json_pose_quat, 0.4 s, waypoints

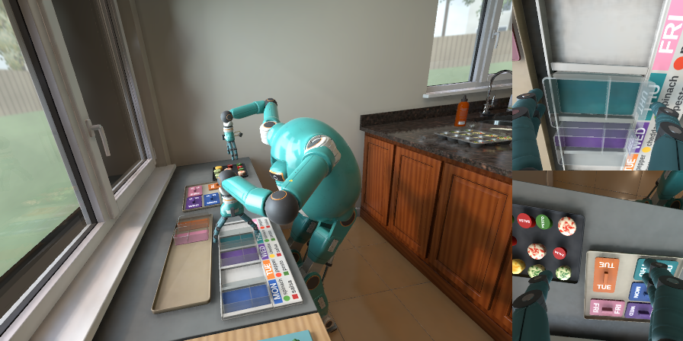R 248 -478 185, 0 0 -100, 0 100 0, 126, tips 0 -75 146, 12 74 147, -12 74 147. L 418 153 38, 1 7 -100, -98 19 1, 126, tips 0 85 140, 12 -83 142, -12 -82 142. Base. Camera 582 982 604, -29 -89 -34, -93 34 -9
{"right": {"position": [0.248, -0.478, 0.185], "rotation": [0.001, 0.000, 1.000, 0.000], "gripper": 0.126, "thumb": [0.000, -0.075, 0.146], "index": [0.012, 0.074, 0.147], "middle": [-0.012, 0.074, 0.147]}, "left": {"position": [0.418, 0.153, 0.038], "rotation": [0.024, -0.636, 0.771, 0.025], "gripper": 0.126, "thumb": [0.000, 0.085, 0.140], "index": [0.012, -0.083, 0.142], "middle": [-0.012, -0.082, 0.142]}, "base": [0.000, 0.000, 0.000]}

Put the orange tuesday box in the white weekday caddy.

{"left": {"position": [0.418, 0.152, 0.044], "rotation": [0.019, -0.636, 0.771, 0.022], "thumb": [0.000, 0.083, 0.141], "index": [0.012, -0.082, 0.142], "middle": [-0.012, -0.083, 0.141]}}
